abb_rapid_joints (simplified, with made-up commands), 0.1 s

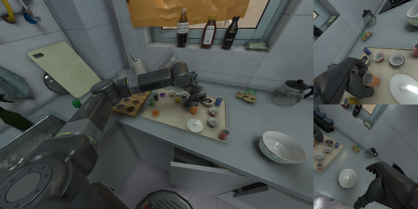R joints 114 63 -67 121 83 -98 56, 444 -256 1054, 0 0 -100, 100 0 0, 96, tips 15 -12 123, 21 106 124, 4 106 125, -13 107 122, -28 104 102. L joints 89 39 -75 99 66 -67 31, 575 105 872, 0 0 -100, -87 50 0, 55, tips 15 -11 124, 24 -82 125, 6 -82 125, -10 -40 66, -21 -39 59. Torso joints 187. Base. Head 32 37. Camera 146 45 1272, 58 42 -70, 52 -85 -8
T_ROB_R: MoveAbsJ [113.7,63.1,-66.8,121.2,83.1,-97.7,55.7], v10, fine, tool0;
T_ROB_R: g_MoveTo 96.0;
T_ROB_R: Set_thumb [14.9,-12.0,123.1];
T_ROB_R: Set_index [21.1,105.6,124.2];
T_ROB_R: Set_middle [3.9,106.3,125.3];
T_ROB_R: Set_ring [-12.6,106.7,121.6];
T_ROB_R: Set_little [-28.1,104.4,102.2];
T_ROB_L: MoveAbsJ [89.3,39.3,-75.0,99.3,65.8,-67.4,31.0], v10, fine, tool0;
T_ROB_L: g_MoveTo 55.5;
T_ROB_L: Set_thumb [15.0,-11.4,124.5];
T_ROB_L: Set_index [23.5,-82.2,125.3];
T_ROB_L: Set_middle [6.3,-81.6,125.4];
T_ROB_L: Set_ring [-9.9,-39.8,66.0];
T_ROB_L: Set_little [-21.1,-38.7,59.4];
Set_torso [187.0];
Set_base [0.0,0.0,0.0];
Set_head [31.5,36.9];

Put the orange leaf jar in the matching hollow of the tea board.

T_ROB_L: MoveAbsJ [87.8,39.3,-75.4,99.3,64.3,-66.1,31.1], v100, fine, tool0;
T_ROB_L: g_MoveTo 50.4;
T_ROB_L: Set_thumb [15.0,-14.4,124.5];
T_ROB_L: Set_index [23.5,-80.2,125.3];
T_ROB_L: Set_middle [6.3,-79.6,125.4];
T_ROB_L: Set_ring [-10.0,-39.7,66.0];
T_ROB_L: Set_little [-20.8,-39.6,58.9];
Set_base [0.1,0.2,0.0];
